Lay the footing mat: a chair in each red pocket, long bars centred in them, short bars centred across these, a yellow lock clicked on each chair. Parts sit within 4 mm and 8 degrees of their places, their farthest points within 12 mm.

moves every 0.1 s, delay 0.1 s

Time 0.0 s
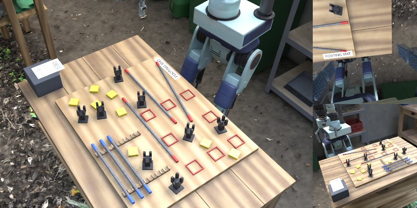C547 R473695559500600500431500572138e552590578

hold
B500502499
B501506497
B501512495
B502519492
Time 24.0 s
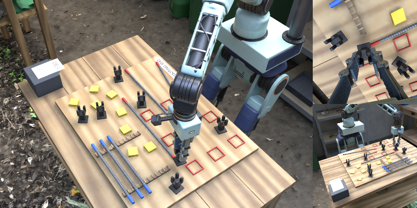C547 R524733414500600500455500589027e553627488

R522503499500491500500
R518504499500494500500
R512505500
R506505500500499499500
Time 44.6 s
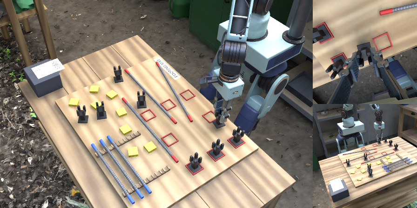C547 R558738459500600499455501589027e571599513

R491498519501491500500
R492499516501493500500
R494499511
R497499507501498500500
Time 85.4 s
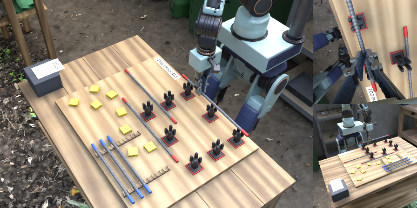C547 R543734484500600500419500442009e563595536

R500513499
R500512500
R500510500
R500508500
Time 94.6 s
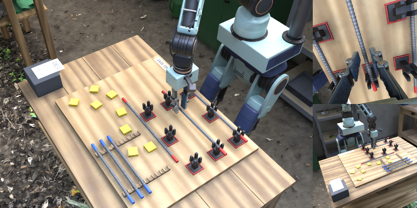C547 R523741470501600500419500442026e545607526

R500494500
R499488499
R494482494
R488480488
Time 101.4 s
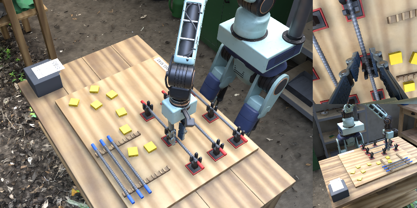C547 R520741434500600500419500441026e540622505

R500497500
R500490500
R494480499
R485472496
R472476492499500501500
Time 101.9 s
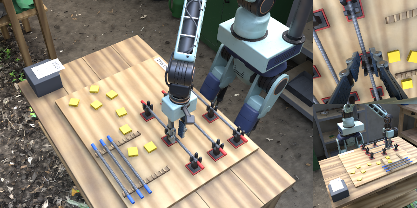C547 R519737434500600500419500441026e540621506

R458489488498500503500
R450503486498500503500
R447511485498500504500
R448515486497500504491
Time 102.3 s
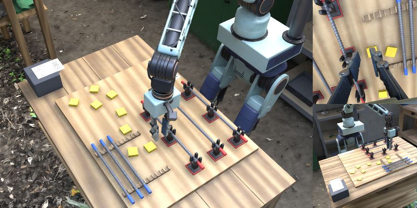C547 R503731429498600497419496441026e536626505

R450516486497500504500
R454515487497500504500
R460513488497500504500
R467511490498500504500
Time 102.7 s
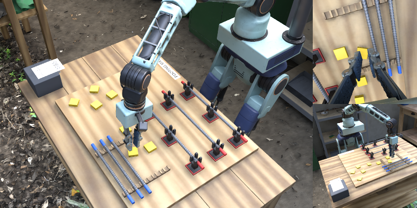C547 R481738423493600494419491442017e529642499

R473509492
R481506494499500502500
R488504496
R494502498
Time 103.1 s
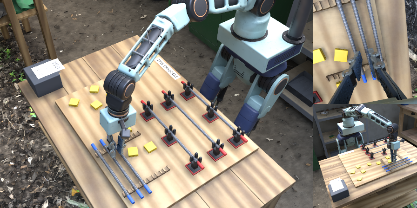C547 R469741419490599492419487442017e527654495

hold
hold
hold
R500508500
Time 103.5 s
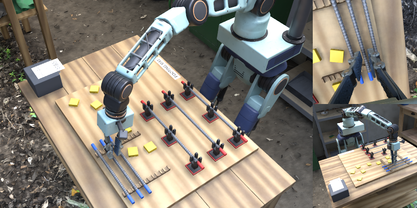C547 R467742419489599492420486442017e527656494

R500517500
R500520500
R500515500
R500509500
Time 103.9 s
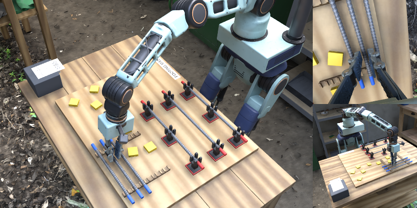C547 R467748419489599492420486442017e527659493

R500505500
R500502500
hold
R499500500500500500483
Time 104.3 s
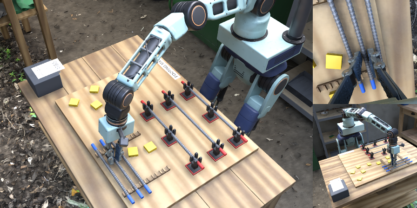C547 R468751419489599492420486442017e527660493

hold
hold
hold
hold
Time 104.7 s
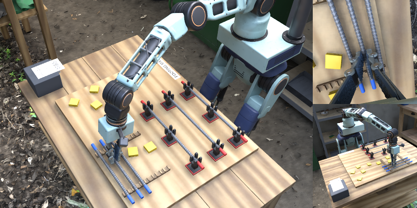C547 R467751419489599492420486442009e527661493

hold
R501499500
R500498500
R500494500
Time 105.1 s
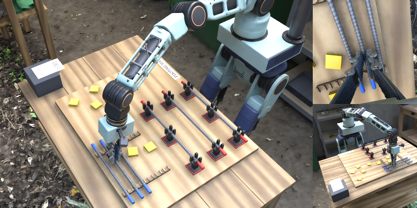C547 R467751419489599492420486442009e527660493

R500489500
R504479505500501500500
R509468512500503500500e499463518
R515465520500507499500
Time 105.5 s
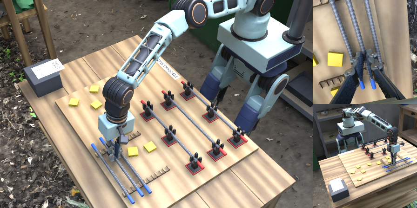C547 R468746420489599492419486442009e527656494

R519473525500513498500
R521484527501517498500
R521491526501518498500
R520495526501519497500
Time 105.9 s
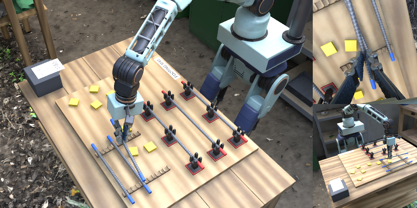C547 R475734430488599494410487458009e529637504

R520496527501519497500
R520497526500518498500
R521498526500518498500
R520498526501518498500
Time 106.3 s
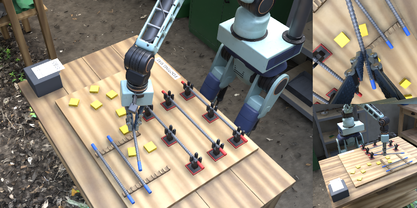C547 R484733441490599497402490485009e534625510

R520498525501519497500
R520498525500519497500
R520498526500518498500
R521498526500518498500
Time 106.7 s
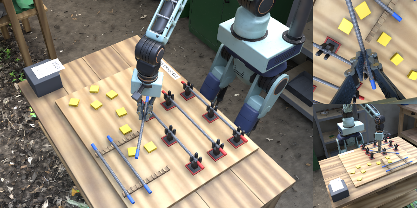C547 R493732452493600500401493513009e539616514

R521497525500518498500
R520497525499518498500
R520498525499519498500
R520498526499519498500
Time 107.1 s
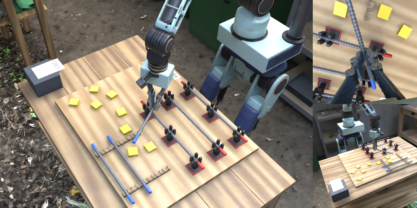C547 R501731464496600501408495540009e546608520

R521498526500519498500
R520498525500518498500
R519499524499517498500
R518499524499516499500
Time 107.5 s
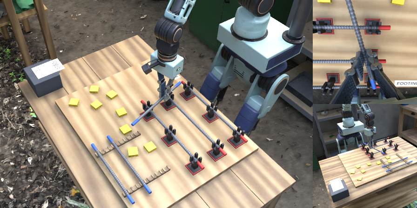C547 R510731475498600501424498565009e553602525

R518500523499514499500
R518501520499511499500
R516503519500507499500
R511503515
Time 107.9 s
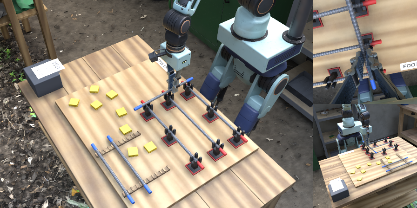C547 R518731485500600499439501579009e560597530

R507504509500501500500
R503503504500501500500
hold
hold
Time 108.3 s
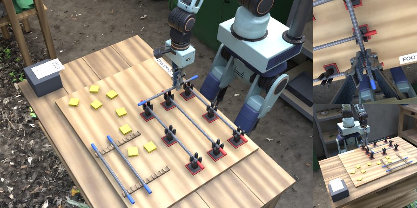C547 R521733490500600499442501581009e561596531

hold
hold
R500506500
R500511500
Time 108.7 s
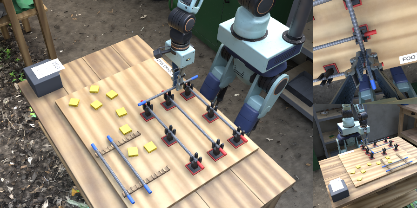C547 R521733490500600500442501581009e561596531

R500513500
R500512501
R500510500
R500507500
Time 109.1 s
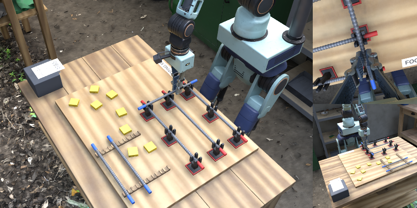C547 R521739490500600500442501581009e558598529

hold
R500500500
hold
hold
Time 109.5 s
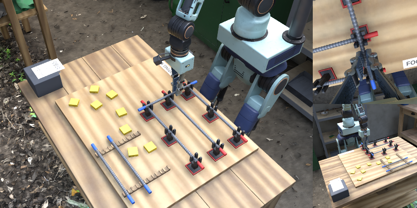C547 R521740490500600500442501581009e556599528

R500501500500499500517
hold
R500500500
hold
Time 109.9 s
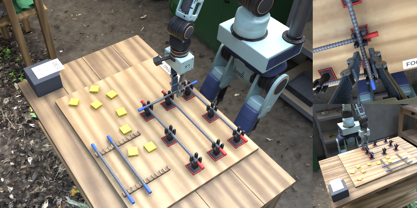C547 R521740490501600500441501581026e556599528

R500496500
R500490500
R498480497
R494469493
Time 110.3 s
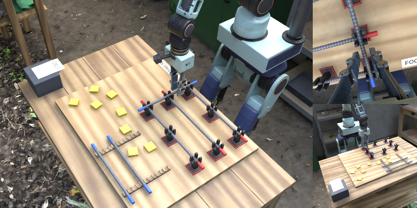C547 R521737490500600500441501581026e558598529

R487467485501496501500
R480475476502491501500
R476486471502487501500
R476495472502484502500
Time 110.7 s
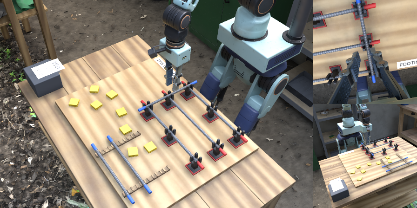C547 R515725482499600501434499575026e561596530

R478502474502482502500
R479506474502482503500e479515487
R479507475501483503500e480515487
R479507475501483503500e483515486
